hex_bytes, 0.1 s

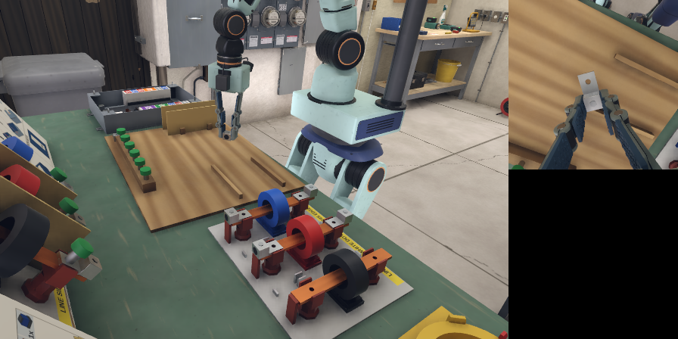R -54 378 900, 0 100 1, 94 0 -33, 24. Base. Camera 491, 3 48 87, 100 -5 0

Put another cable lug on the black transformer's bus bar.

6DF8E07DB7FE801877FFA800800800
